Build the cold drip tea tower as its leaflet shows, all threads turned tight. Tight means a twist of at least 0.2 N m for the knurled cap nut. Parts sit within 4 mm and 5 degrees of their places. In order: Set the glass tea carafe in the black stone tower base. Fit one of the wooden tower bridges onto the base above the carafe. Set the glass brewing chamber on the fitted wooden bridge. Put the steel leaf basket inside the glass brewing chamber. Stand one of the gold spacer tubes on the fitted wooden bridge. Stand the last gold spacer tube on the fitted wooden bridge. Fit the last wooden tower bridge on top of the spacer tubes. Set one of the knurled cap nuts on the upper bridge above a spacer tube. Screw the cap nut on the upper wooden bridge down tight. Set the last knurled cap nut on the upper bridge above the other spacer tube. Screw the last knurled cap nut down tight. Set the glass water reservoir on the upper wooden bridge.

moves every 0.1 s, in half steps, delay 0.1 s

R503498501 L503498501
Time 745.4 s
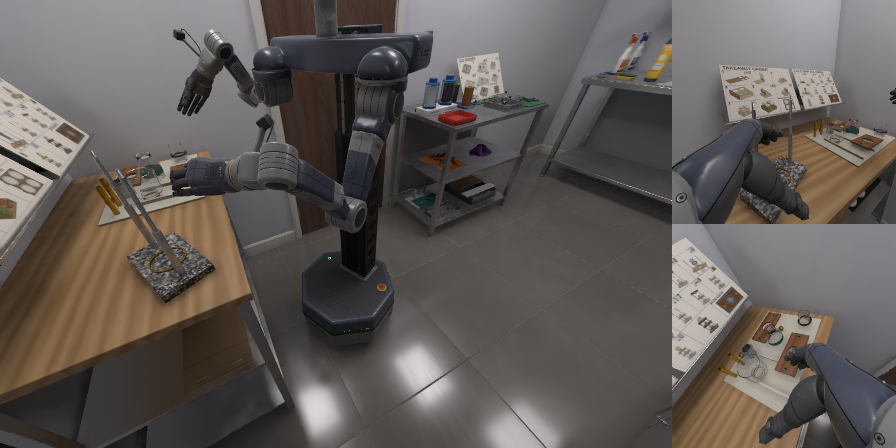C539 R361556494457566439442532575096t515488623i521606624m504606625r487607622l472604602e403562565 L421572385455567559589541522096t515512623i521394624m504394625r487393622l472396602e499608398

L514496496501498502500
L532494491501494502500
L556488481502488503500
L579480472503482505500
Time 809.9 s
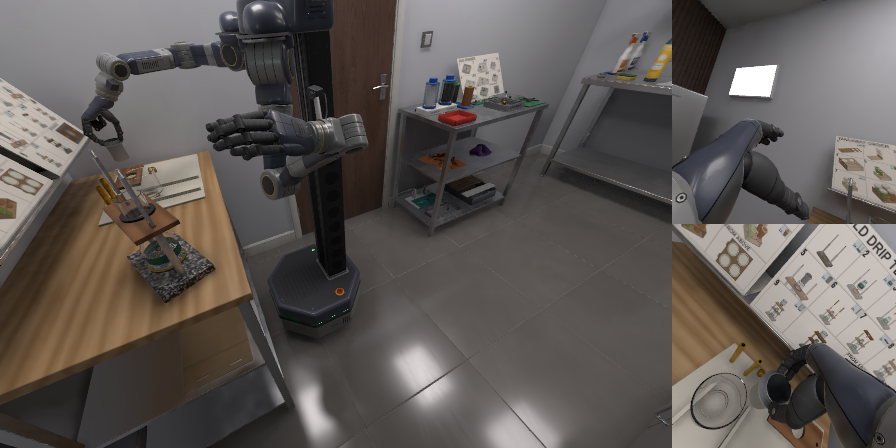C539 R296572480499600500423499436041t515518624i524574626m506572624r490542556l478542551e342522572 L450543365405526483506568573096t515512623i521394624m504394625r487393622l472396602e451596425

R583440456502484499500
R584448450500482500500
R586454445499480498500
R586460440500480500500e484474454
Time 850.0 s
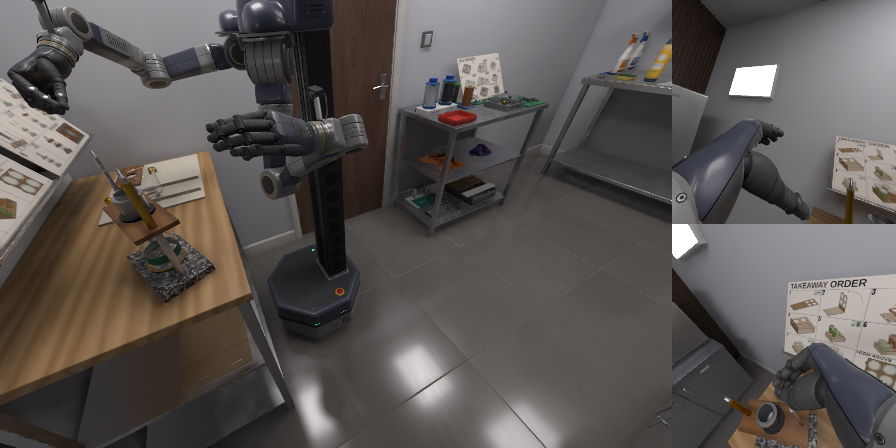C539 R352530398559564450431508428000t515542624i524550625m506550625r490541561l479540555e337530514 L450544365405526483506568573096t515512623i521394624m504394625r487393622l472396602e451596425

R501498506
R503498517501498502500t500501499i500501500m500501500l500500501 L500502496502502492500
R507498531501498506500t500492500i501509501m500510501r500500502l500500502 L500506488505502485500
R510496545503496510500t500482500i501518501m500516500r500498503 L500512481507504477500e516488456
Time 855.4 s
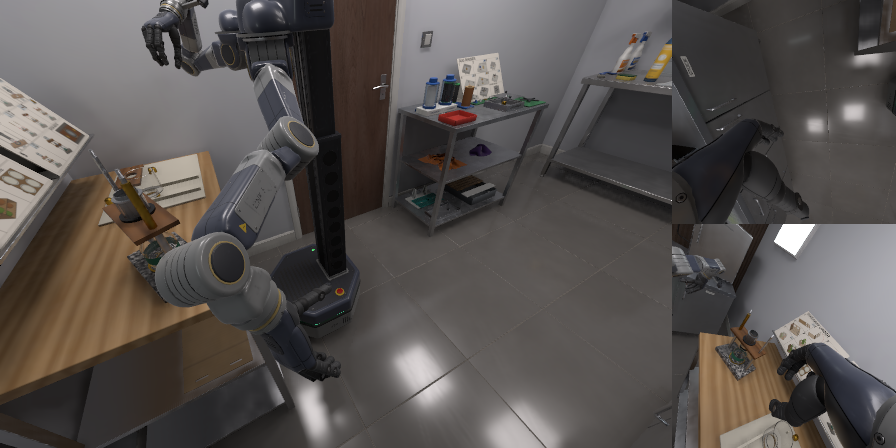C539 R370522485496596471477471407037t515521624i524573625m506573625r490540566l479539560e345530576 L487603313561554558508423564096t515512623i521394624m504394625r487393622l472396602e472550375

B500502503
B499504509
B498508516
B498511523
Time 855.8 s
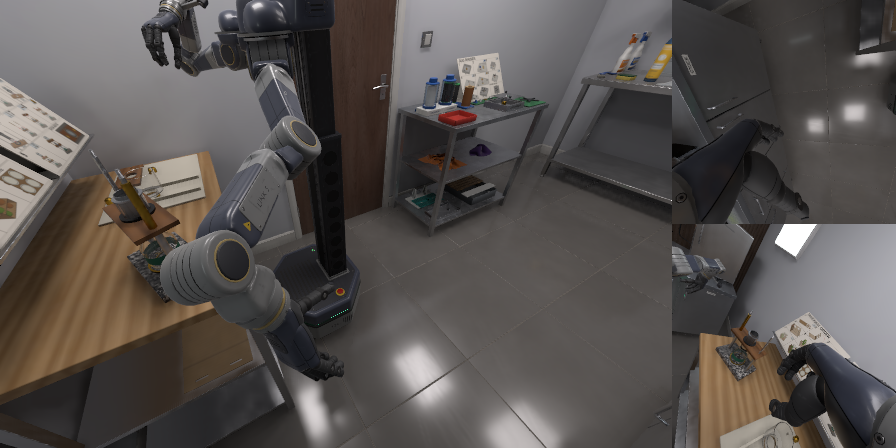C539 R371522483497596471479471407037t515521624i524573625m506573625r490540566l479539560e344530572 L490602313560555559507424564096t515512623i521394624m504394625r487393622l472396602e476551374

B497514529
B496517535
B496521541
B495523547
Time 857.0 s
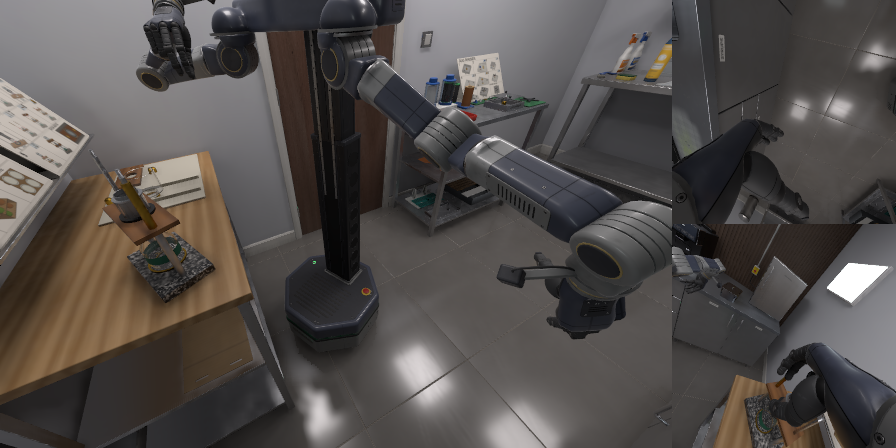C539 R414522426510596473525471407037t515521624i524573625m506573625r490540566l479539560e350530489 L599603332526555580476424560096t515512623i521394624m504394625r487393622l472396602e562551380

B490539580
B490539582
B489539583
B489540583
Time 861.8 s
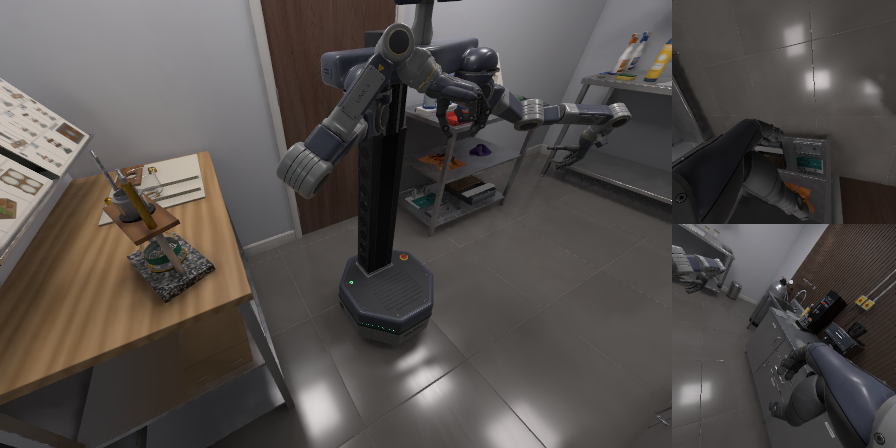C539 R567560406529596497594471480037t515521624i524573625m506573625r490540566l479539560e477568379 L736640528441555559436423506096t515512623i521394624m504394625r487393622l472396602e675588511

R497536502e502538499 L497534502e500538500
R498536501e502536499 L498534501e502538499
R498540501e500540500 L498538501e502540499
R497540502e500542500 L498540501e501540497
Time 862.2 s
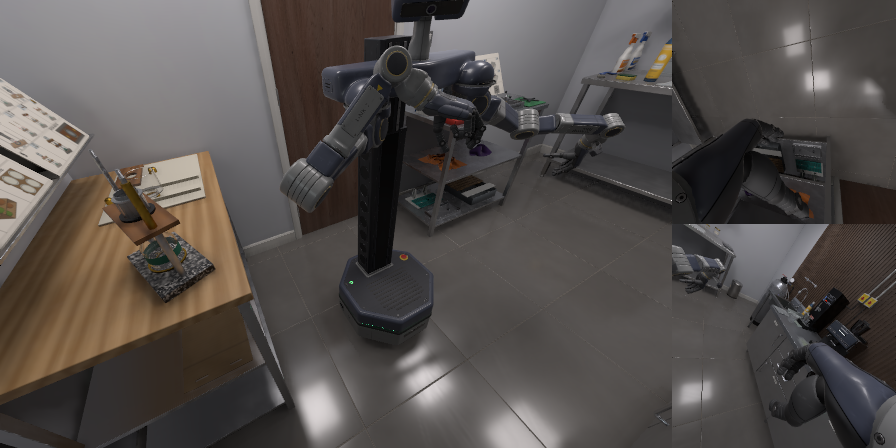C539 R567568406529596497594471480037t515521624i524573625m506573625r490540566l479539560e477577379 L735649528441555559436424506096t515512623i521394624m504394625r487393622l472396602e675597511

R496538500e500542500 L498538501e501540497
R496542500e500544500 L497540499e501540497
R498538501e500540500 L497536499e500538500
R498536501e500536500 L498534501e500538500
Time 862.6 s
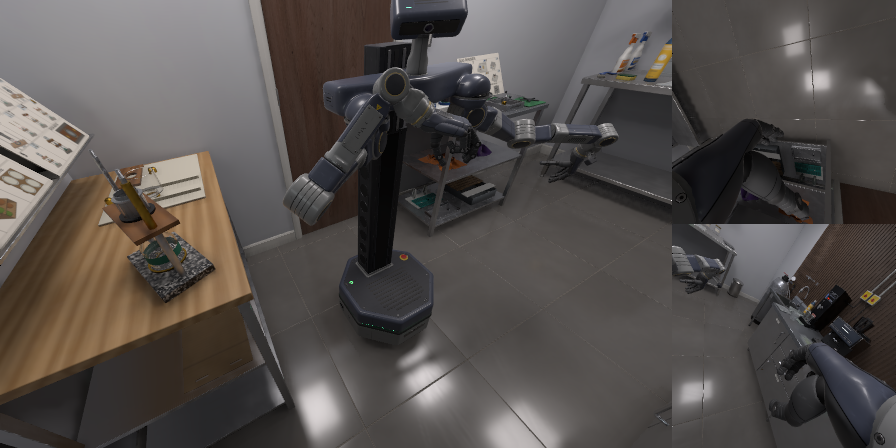C539 R567578406529596497594471480037t515521624i524573625m506573625r490540566l479539560e477586379 L735658528441555559436423506096t515512623i521394624m504394625r487393622l472396602e675606511

R497540502e500540500 L498538501e500540500
R496544500e500546500 L497542502e500542500
R497540499e500542500 L497538502e500542500
R498540501e500540500 L498538501e501540497
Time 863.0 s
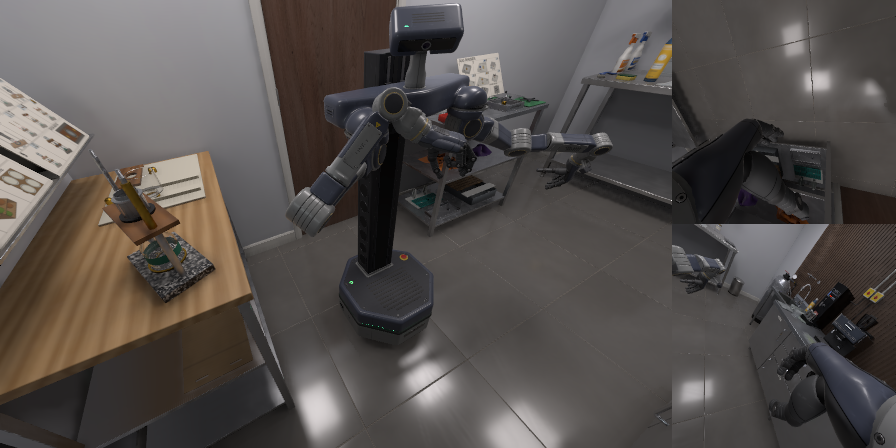C539 R567587406529596497594471480037t515521624i524573625m506573625r490540566l479539560e477595379 L735667528441555559436423506096t515512623i521394624m504394625r487393622l472396602e675615511

R497538502e502540499 L497538499e501538497
R497536502e502538499 L497534499e500536500
R498536501e500538500 L498536501e500536500
R498536501e500536500 L498534501e502538499
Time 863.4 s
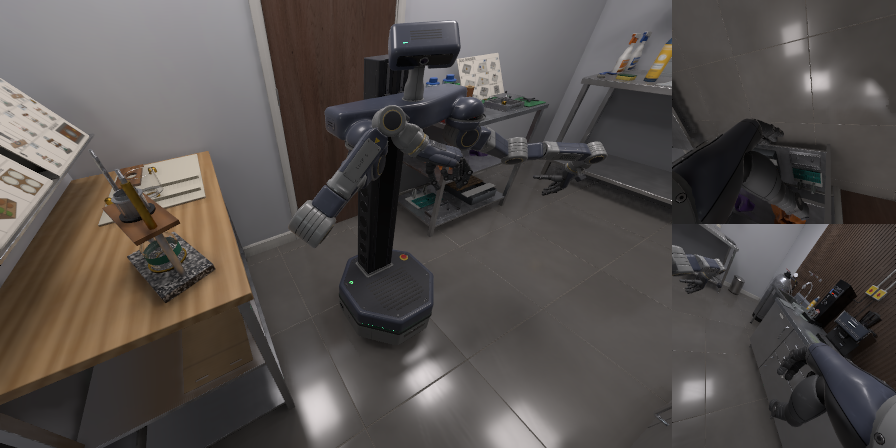C539 R567595407529596497594471480037t515521624i524573625m506573625r490540566l479539560e477604379 L735676528441555559436424506096t515512623i521394624m504394625r487393622l472396602e675623511

R496536500e500538500 L498534501e502538499
R496538500e500542500 L498538501e502540499
R497540499e500542500 L498540501e500542500
R498542501e500544500 L497542499e500542500
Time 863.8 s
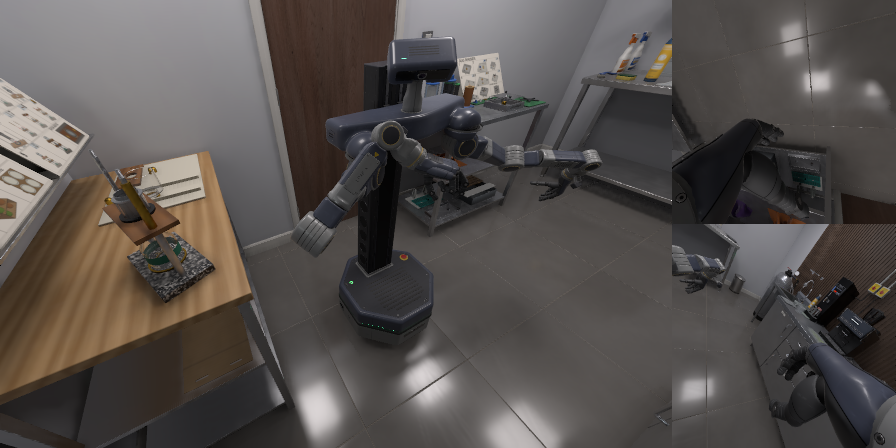C539 R567604406529596497594471480037t515521624i524573625m506573625r490540566l479539560e477613379 L735684528441555559436424506096t515512623i521394624m504394625r487393622l472396602e675632511

R498540501e500542500 L497538499e500540500
R498538501e500540500 L498536501e501540497
R497538502e500540500 L498536501e501540497
R497538502e500540500 L497538499e500538500
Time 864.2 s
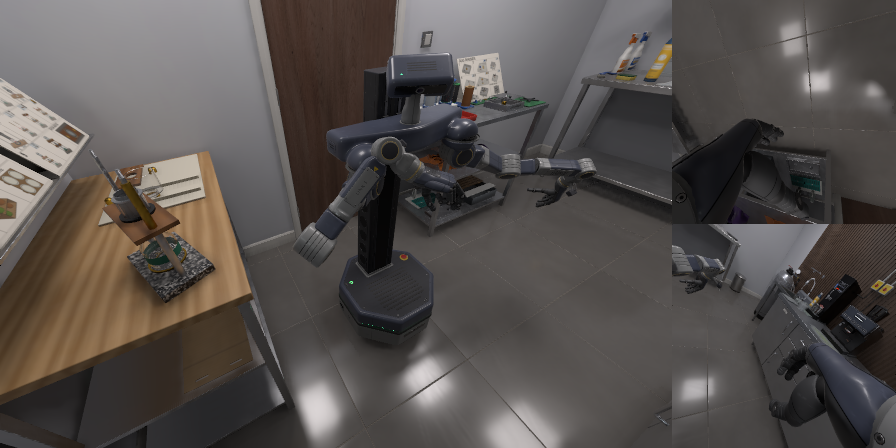C539 R567613406529596497594471480037t515521624i524573625m506573625r490540566l479539560e477621379 L735693528441555559436424506096t515512623i521394624m504394625r487393622l472396602e675641511

R497536499e500536500 L498534501e500536500
R497530499e502532499 L498528501e501536502
R498524501e502524496 L498522501e501532502
R498516501e502518499 L498514501e501522502
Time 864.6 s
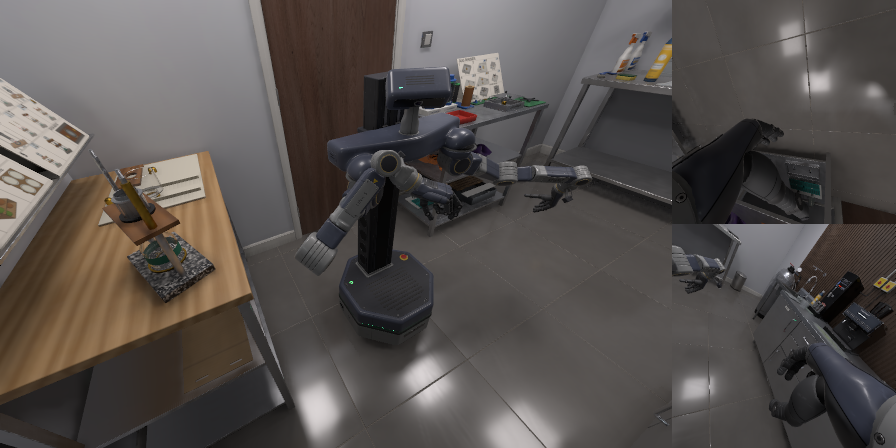C539 R567620406529596497594471480037t515521624i524573625m506573625r490540566l479539560e477628379 L735701528441555559436423506096t515512623i521394624m504394625r487393622l472396602e675649511

R497510502 L498508501e502512499
hold
hold
hold
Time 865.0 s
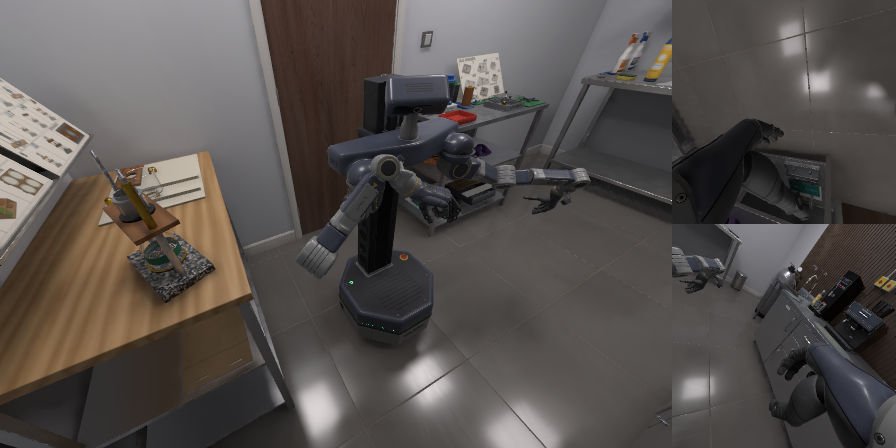C539 R567622407529596497594471480037t515521624i524573625m506573625r490540566l479539560e477629379 L735702528441555559436424506096t515512623i521394624m504394625r487393622l472396602e675651512

R497504499 L497502499
R497510499e500510500 L497508499e500508500
R498518501e502518499 L498518501e502518499
R498526501e502526499 L498526501e502528499
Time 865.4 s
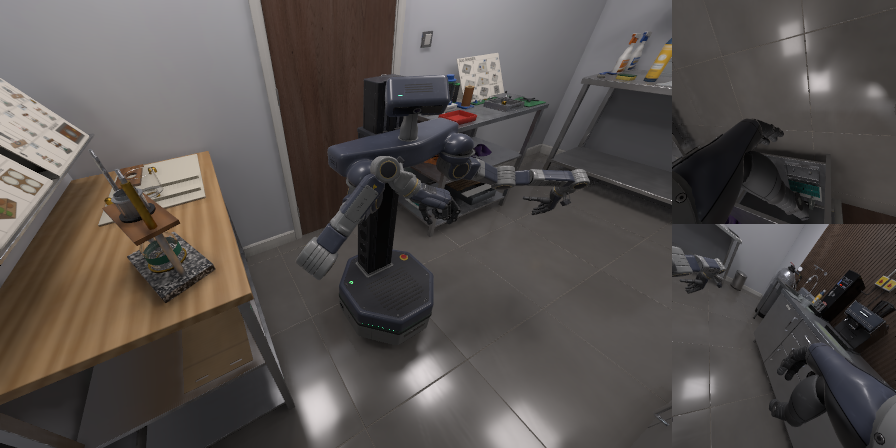C539 R567624407529596497594471480037t515521624i524573625m506573625r490540566l479539560e477632379 L735705528441555559436423506096t515512623i521394624m504394625r487393622l472396602e675653512

R498534501e500536500 L500532500e502534499
R497542499e500544500 L500540500e501540497
R497550499e499552503 L498548501e500544496
R498548501e499550503 L497548499e501542497
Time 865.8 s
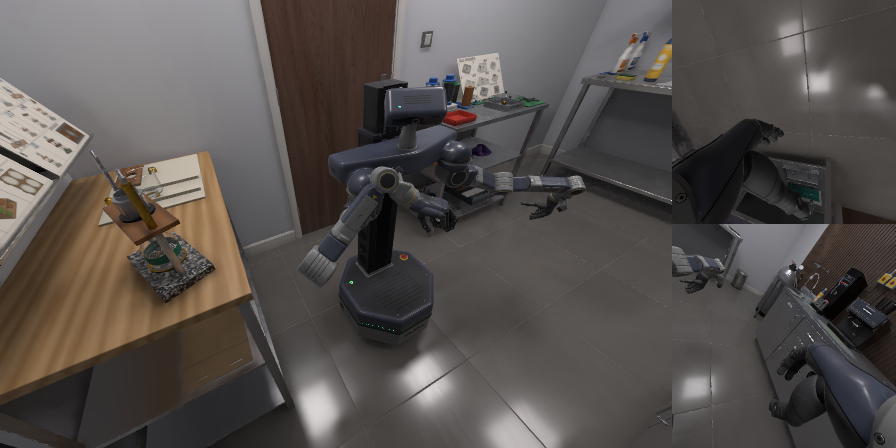C539 R567634406529596497594471480037t515521624i524573625m506573625r490540566l479539560e477641379 L735714528441555559436424506096t515512623i521394624m504394625r487393622l472396602e675661511

R497542502e500542500 L497540499e500538500
R497538502e500540500 L498536501e500538500
R498536501e500538500 L498534501e500538500
R498538501e500538500 L498538501e501538497
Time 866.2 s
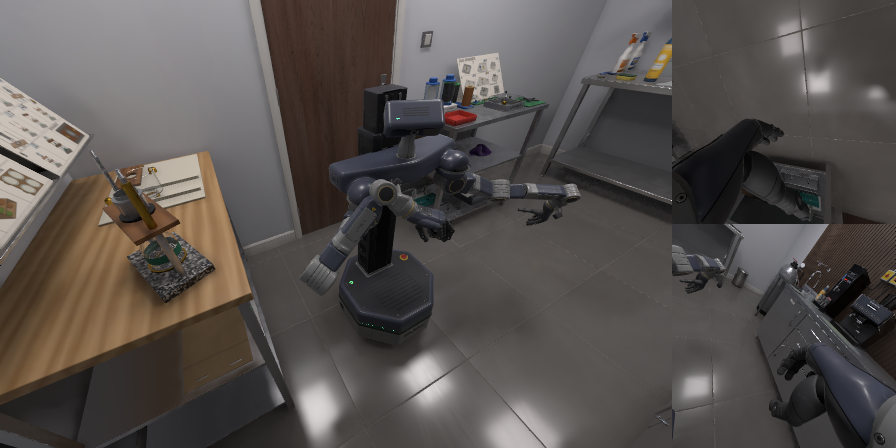C539 R567643407529596497594471480037t515521624i524573625m506573625r490540566l479539560e477650379 L735723528441555559436424506096t515512623i521394624m504394625r487393622l472396602e675670511

R498538501e500538500 L498538501e501538497
R498536501e500538500 L498536501e500538500
R497536499e502538499 L500534500e501538502
R497538499e500540500 L500536500e500540500
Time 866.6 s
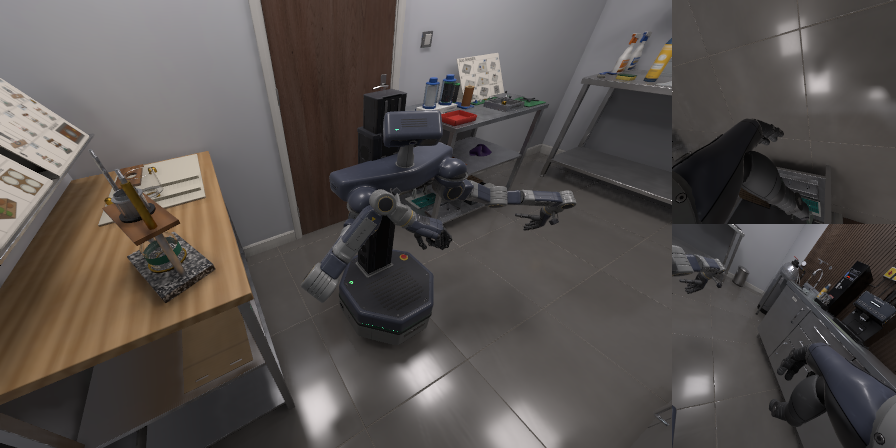C539 R567651406529596497594471480037t515521624i524573625m506573625r490540566l479539560e477659379 L735732528441555559436424506096t515512623i521394624m504394625r487393622l472396602e675679511

R498542501e500542500 L497540499e500542500
R498540501e500542500 L497538499e500540500
R497540502e500542500 L498538501e501540497
R497538502e500540500 L498536501e502540499
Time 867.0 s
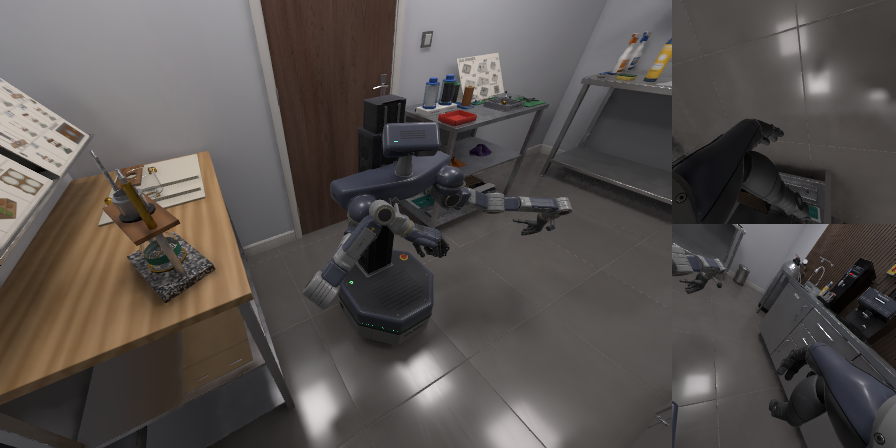C539 R567660407529596497594471480037t515521624i524573625m506573625r490540566l479539560e477668379 L735741528441555559436424506096t515512623i521394624m504394625r487393622l472396602e675688511

R498538501e500540500 L498538501e500540500
R498538501e500540500 L498538501e500538500
R497536499e500538500 L500536500e502536499
R497538499e500540500 L500536500e502538499
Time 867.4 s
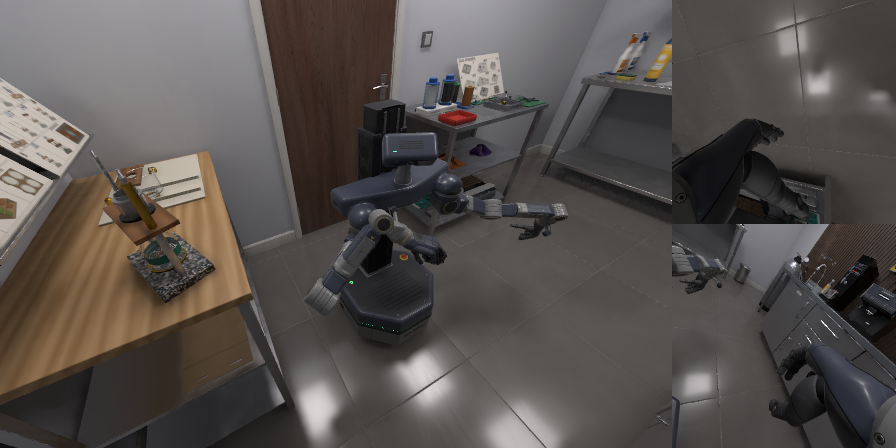C539 R567669407529596497594471480037t515521624i524573625m506573625r490540566l479539560e477677379 L735750528441555559436424506096t515512623i521394624m504394625r487393622l472396602e675696511

R498540501e500540500 L500538500e500542500
R498542501e500544500 L498540501e500544500
R498542501e500544500 L498540501e500542500
R498540501e502542499 L497538499e500540500
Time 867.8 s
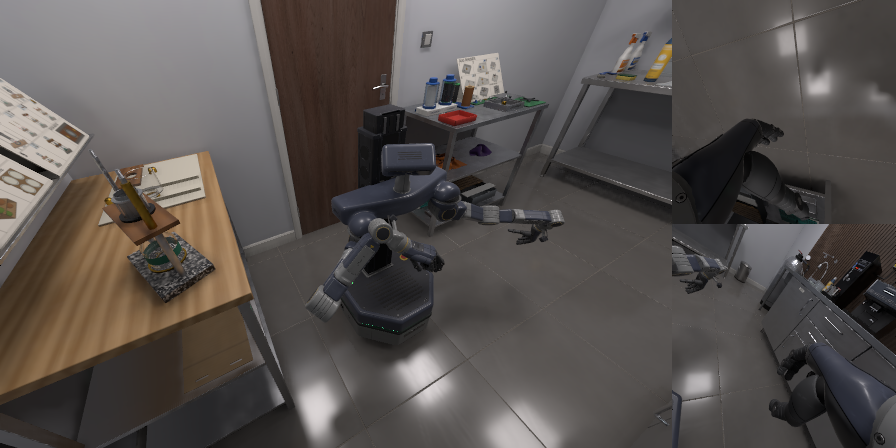C539 R567678407529596497594471480037t515521624i524573625m506573625r490540566l479539560e477686379 L735759528441555559436424506096t515512623i521394624m504394625r487393622l472396602e675706511

R498534501e502536499 L497532499e500538500
R498526501e501526497 L498524501e501534502
R498516501e501516497 L500516500e501524502
Le500510500
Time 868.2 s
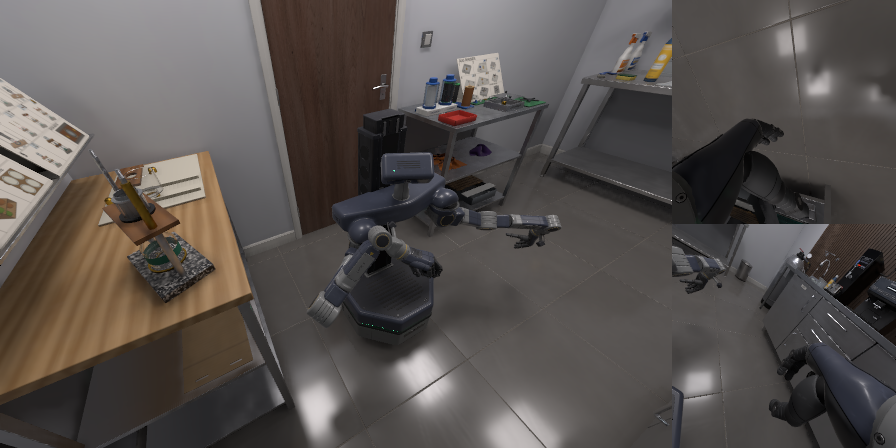C539 R567684407529596497594471480037t515521624i524573625m506573625r490540566l479539560e477692379 L735765528441555559436423506096t515512623i521394624m504394625r487393622l472396602e675713511

hold
hold
hold
hold
R498518485493500504500
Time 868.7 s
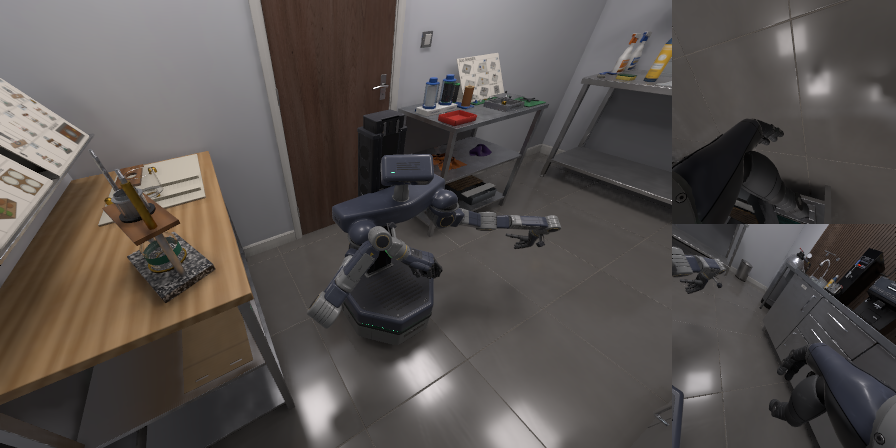C539 R567684407529596497594471480037t515521624i524573625m506573625r490540566l479539560e477692379 L735765528441555559436424506096t515512623i521394624m504394625r487393622l472396602e675713511

R499536466486498508500
R499552452478496513500
R500566442471496515500
R499576436468496517500e486544520
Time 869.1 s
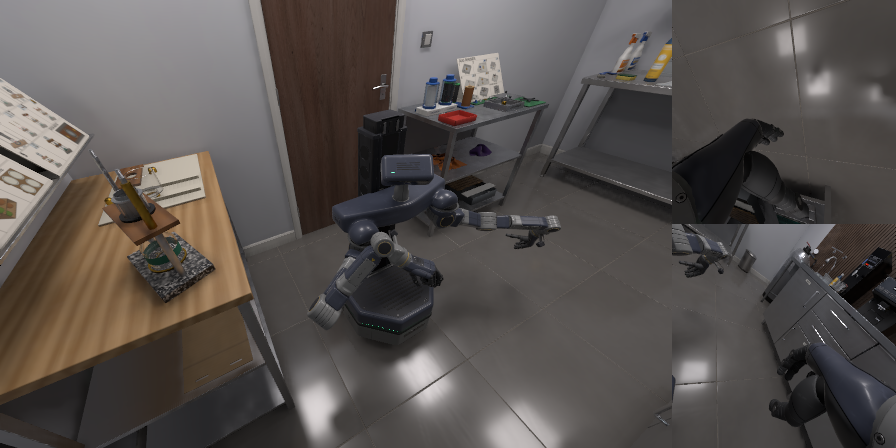C539 R567694398521597485596477485037t515521624i524573625m506573625r490540566l479539560e476700381 L735765528441555559436424506096t515512623i521394624m504394625r487393622l472396602e675713511

R499580436467496519500
R499580436465496519500
R499582436465496519500
R497586437466496518500e484542532
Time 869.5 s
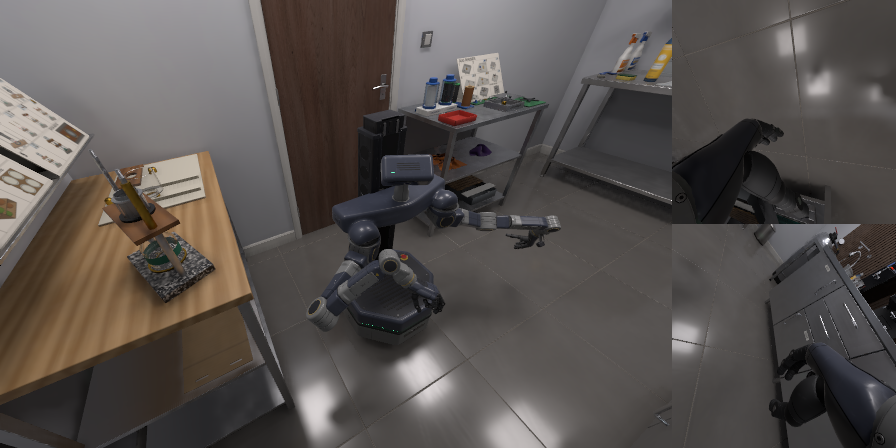C539 R566711382508592463599488492037t515521624i524573625m506573625r490540566l479539560e473710386 L735765528441555559436424506096t515512623i521394624m504394625r487393622l472396602e675713511

R497586439466496518500e480538533
R498586441465496519500e486540531
R499588440466494518500e487538533
R497590439466496518500e487534533
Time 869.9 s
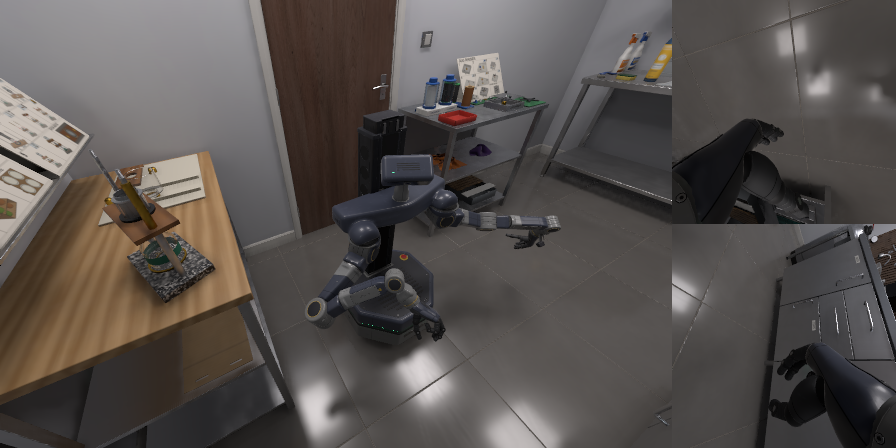C539 R565730368496581441600502497037t515521624i524573625m506573625r490540566l479539560e470718393 L735765528441555559436424506096t515512623i521394624m504394625r487393622l472396602e675713511

R496592442466496518500
R497592444466494518500
R497594444467496519500
R496596446467496519500
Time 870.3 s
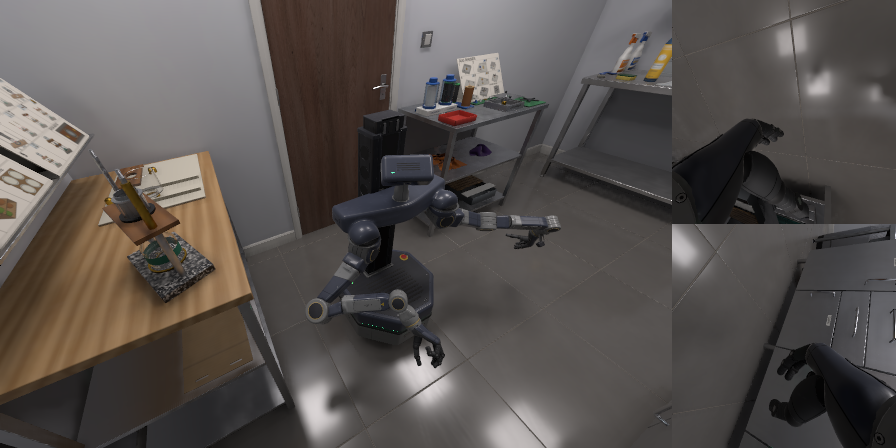C539 R564750354488562423599517498037t515521624i524573625m506573625r490540566l479539560e470726399 L735765528441555559436424506096t515512623i521394624m504394625r487393622l472396602e675713511

R496598446466494518500
R495598447466494518500
R494600450466496518500
R495600452466496518500
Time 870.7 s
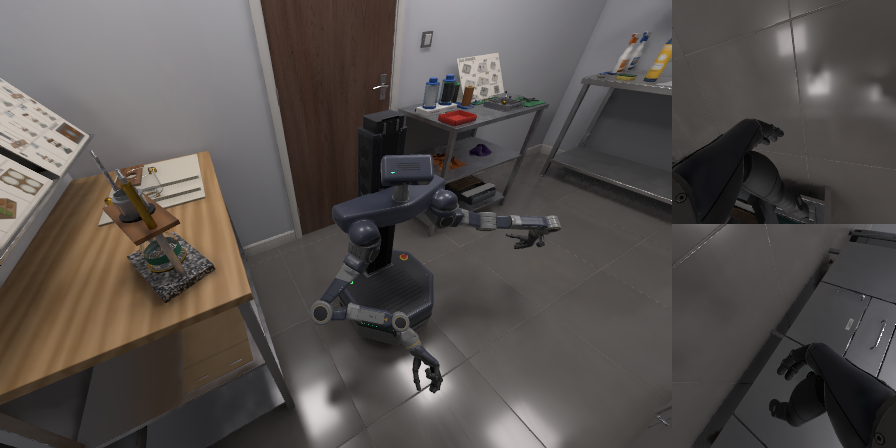C539 R563771342482539410595531495037t515521624i524573625m506573625r490540566l479539560e474736406 L735765528441555559436424506096t515512623i521394624m504394625r487393622l472396602e675713511

R494602455467494519500e537550536
R493602457467494519500e544548535
R494598462470494516500e551544531
R494580471478496513500e545532517
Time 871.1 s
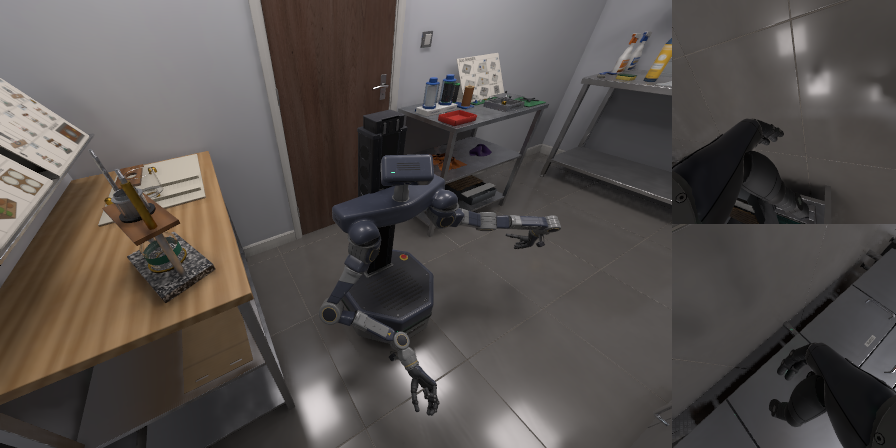C539 R562792332482513403590543489037t515521624i524573625m506573625r490540566l479539560e483746414 L735765528441555559436424506096t515512623i521394624m504394625r487393622l472396602e675713511

R494560482483496510500
R497532490
R498510497
R497502499500500500500
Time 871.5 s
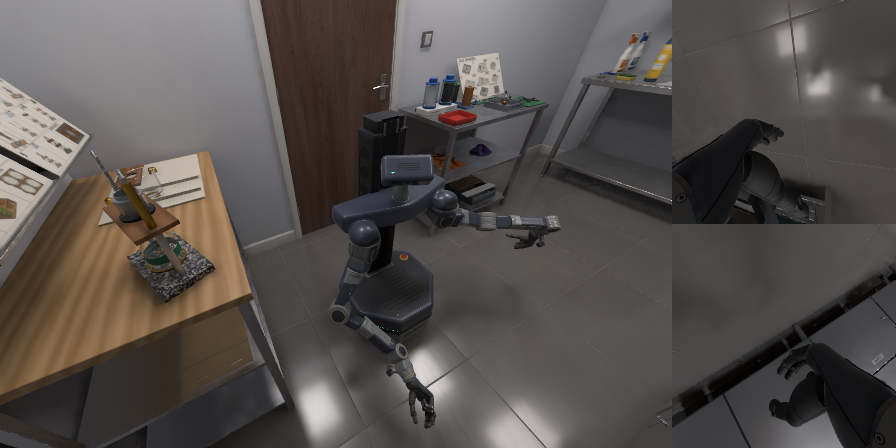C539 R561802328484501401587547486037t515521624i524573625m506573625r490540566l479539560e488749414 L735765528441555559436424506096t515512623i521394624m504394625r487393622l472396602e675713511

R497500499
hold
hold
hold
R502498499
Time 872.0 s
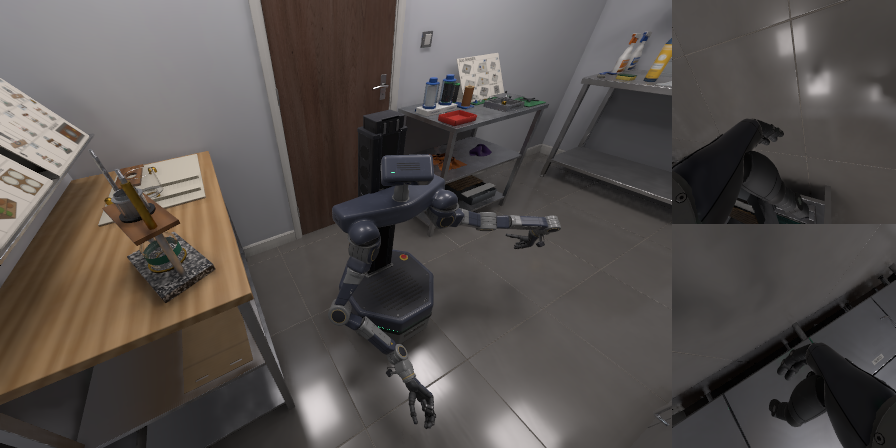C539 R561802328484501401587547486037t515521624i524573625m506573625r490540566l479539560e488749413 L735765528441555559436424506096t515512623i521394624m504394625r487393622l472396602e675713511

hold
R500500500
hold
hold
R488500503503506505500
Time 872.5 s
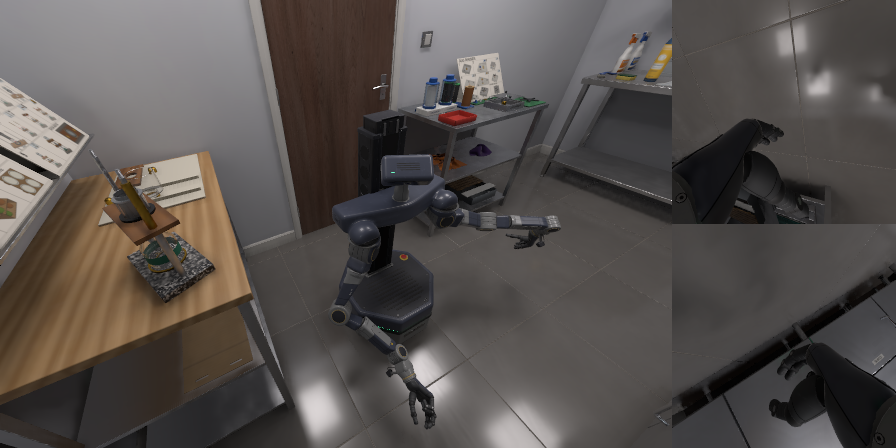C539 R561802328484501401587547486037t515521624i524573625m506573625r490540566l479539560e488749413 L735765528441555559436424506096t515512623i521394624m504394625r487393622l472396602e675713511

R472502503508512509500
R456504505511516514500
R448506507514520520500
R443508510515524521500
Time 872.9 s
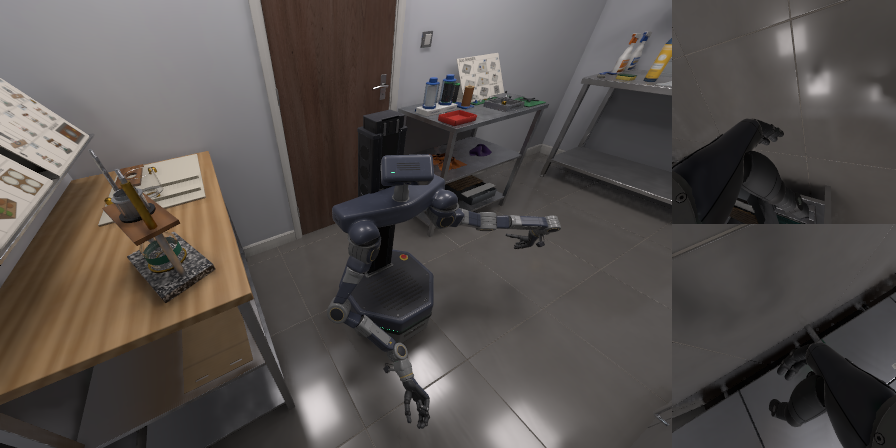C539 R552803330471507404579558480037t515521624i524573625m506573625r490540566l479539560e487750417 L735765528441555559436424506096t515512623i521394624m504394625r487393622l472396602e675713511

R442508511518524522500
R440508512518524522500
R441508514516524523500
R442508516516526523500
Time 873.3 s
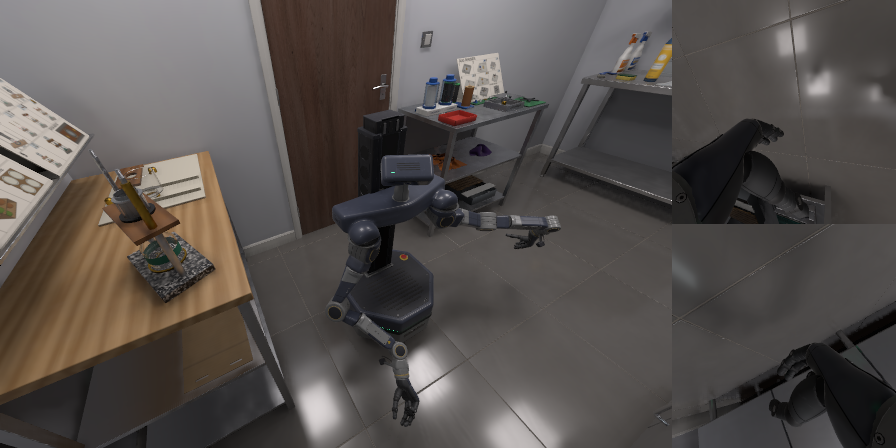C539 R538806333453512412564573476037t515521624i524573625m506573625r490540566l479539560e486750418 L735765528441555559436424506096t515512623i521394624m504394625r487393622l472396602e675713511

R442508516518526522500
R443508517518526522500
R442510520515524521500
R443510522515524521500
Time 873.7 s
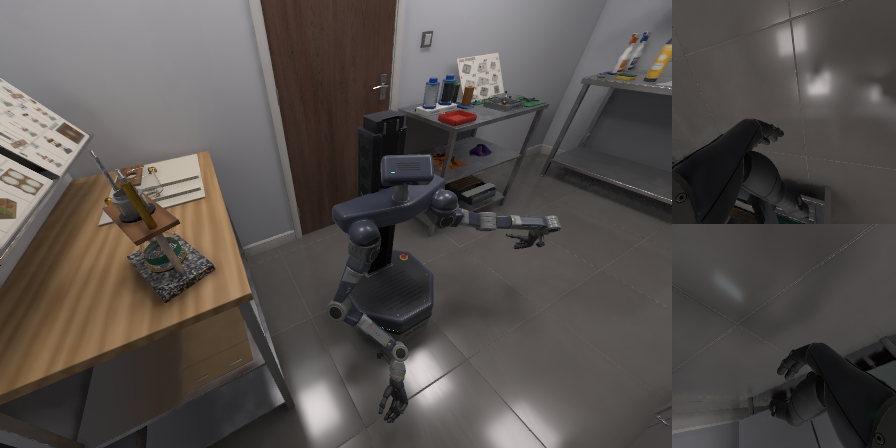C539 R525808338436513425546586476037t515521624i524573625m506573625r490540566l479539560e487751419 L735765528441555559436424506096t515512623i521394624m504394625r487393622l472396602e675713511

R442508520516526523500
R445510521518526522500
R443510522518524522500
R444510524516524523500
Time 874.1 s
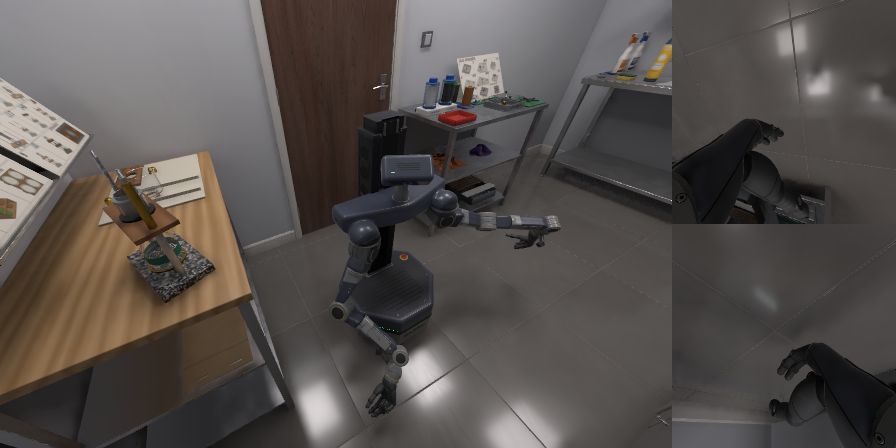C539 R512810343421510440526595482037t515521624i524573625m506573625r490540566l479539560e490751418 L735765528441555559436424506096t515512623i521394624m504394625r487393622l472396602e675713511

R445510525515524521500
R446512527517524520500
R444512526518526522500
R445512528516526523500
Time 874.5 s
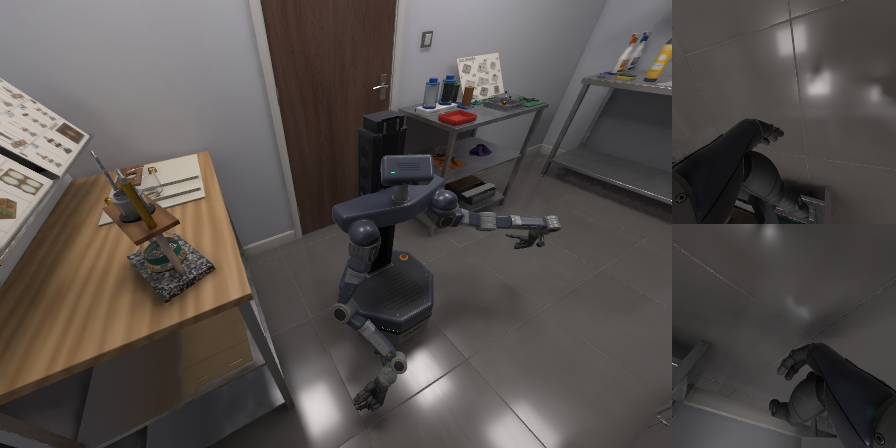C539 R499812350410502457506599492037t515521624i524573625m506573625r490540566l479539560e493752416 L735765528441555559436424506096t515512623i521394624m504394625r487393622l472396602e675713511

R446510527515524521500
R447510529515524521500
R447512531518524522500
R447512531518524522500
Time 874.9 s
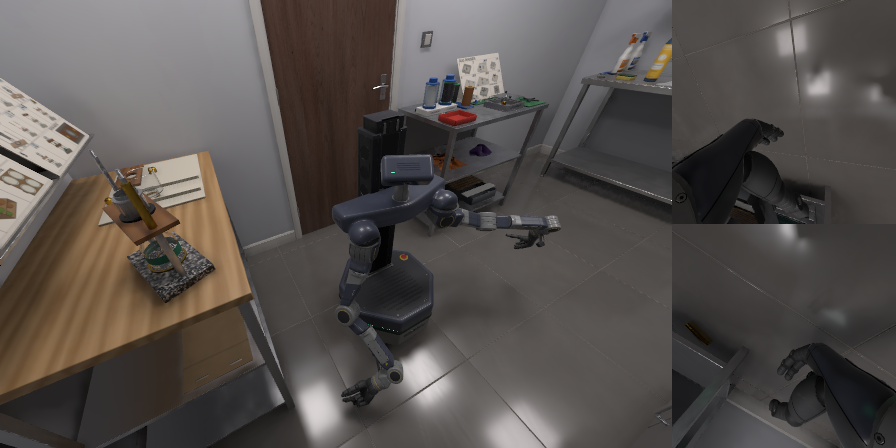C539 R487814358404490474489599505037t515521624i524573625m506573625r490540566l479539560e497751413 L735765528441555559436424506096t515512623i521394624m504394625r487393622l472396602e675713511

R448512533515524521500
R450512534514524520500
R452510533516522519500
R462508527514518515500
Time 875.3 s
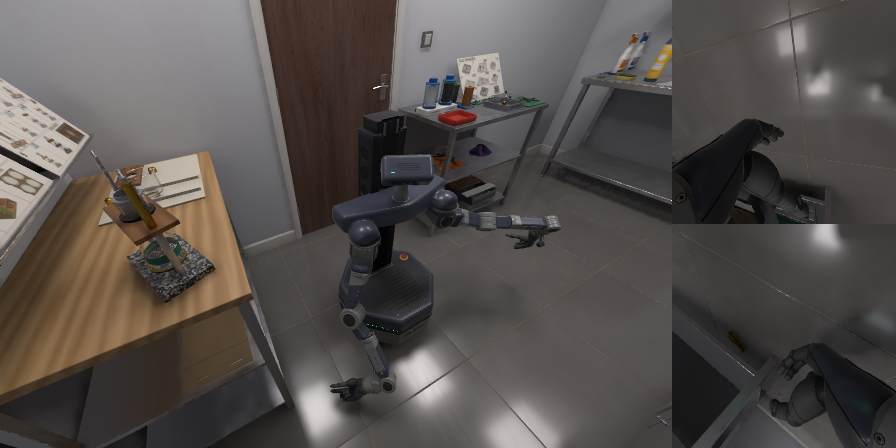C539 R476816366403477489475595520037t515521624i524573625m506573625r490540566l479539560e503750408 L735765528441555559436424506096t515512623i521394624m504394625r487393622l472396602e675713511

R473508521509514511500
R486504511
R495502503501502502500
hold
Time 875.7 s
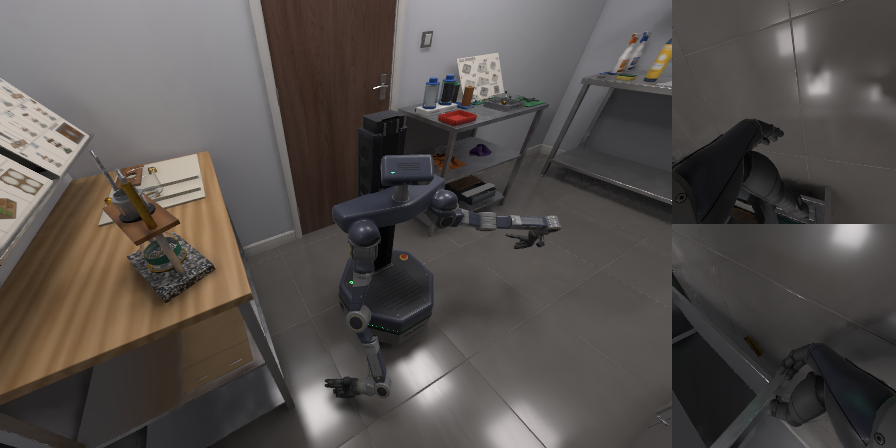C539 R472817369404471494471592526037t515521624i524573625m506573625r490540566l479539560e508750405 L735765528441555559436424506096t515512623i521394624m504394625r487393622l472396602e675713511

hold
Ri500501500
Rt515506500i501512501m500505501r500500502
Rt541526492i501530498m500526503r499500516l500500504
Rt550547477i502551486m500551497r496526548l496508530
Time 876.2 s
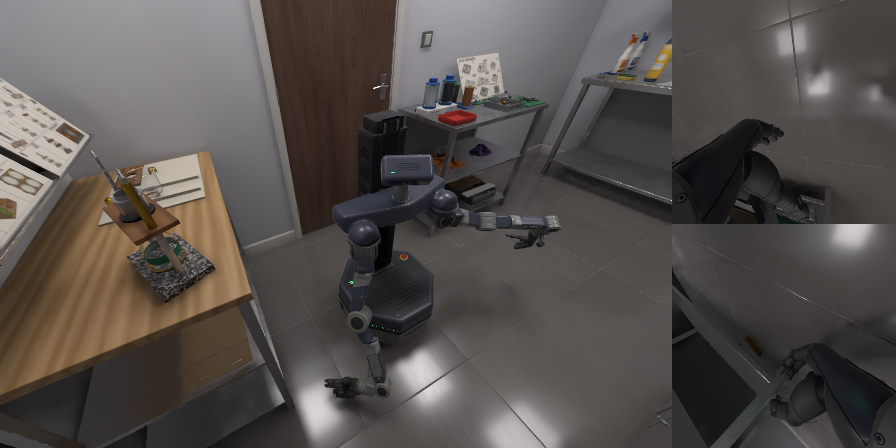C539 R472817369404471494471592526039t525524625i525581626m506577626r490540567l479539560e509750405 L735765528441555559436424506096t515512623i521394624m504394625r487393622l472396602e675713511

Rt534560461i502554473m498563482r493577546l487542544
Rt503558456i501534479m498549476r493597514l477574523
Rt488537472m498522486r497571486l485569496
Rt491516487i500507493m500510491l495539484
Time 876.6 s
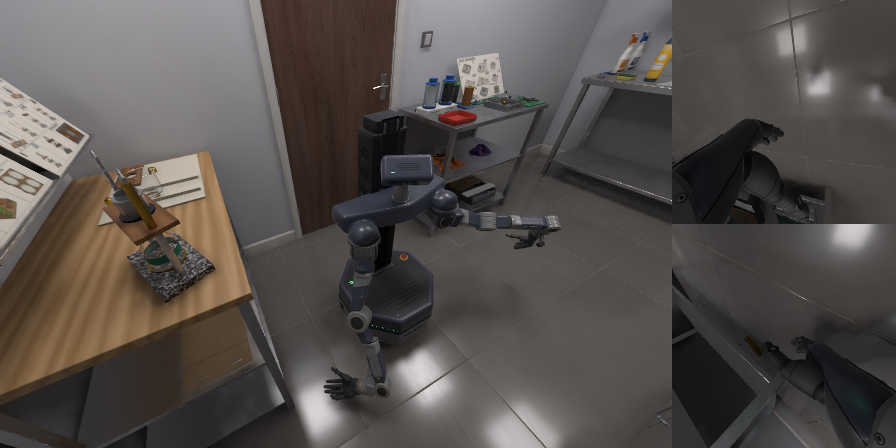C539 R472817369404471494471592526034t568593580i527638602m505646609r483625613l460596603e509750405 L735765528441555559436424506096t515512623i521394624m504394625r487393622l472396602e675713511

Rt492506497m500506494r500510491l501512491
Rt495503500i500503497r499506494l501506494
Rt497501500i499492507m500498501
Rt502498502i498470516m500479514r501492506l501499501
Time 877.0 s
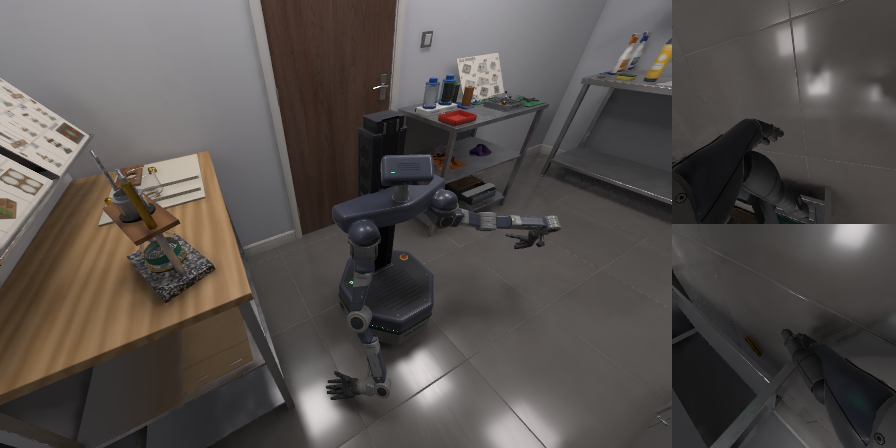C539 R472817369404471494471592526030t557603574i527643597m504653602r482643599l460621587e509750405 L735765528441555559436424506096t515512623i521394624m504394625r487393622l472396602e675713511

Rt504496503i497449511m500453516r503467516l503482511
Rt506494504i498453500m500446505r504446510l506464511
Rt503497502i499470492m500457495r503454499l506458501
Rt504497501r501473494l505469493
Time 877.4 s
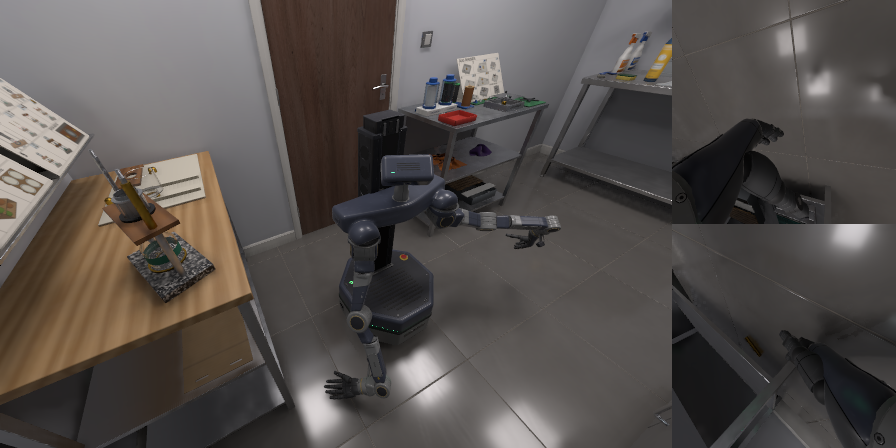C539 R472817369404471494471592526000t562599578i524588609m504598616r486597613l465592598e509750405 L735765528441555559436424506096t515512623i521394624m504394625r487393622l472396602e675713511

Rt503498501m500492496l502484494
Rt502498502r500494497l501494498
R502500499499500498500m500499499 L499500498
R506500494492500498500 L498506478492500498500
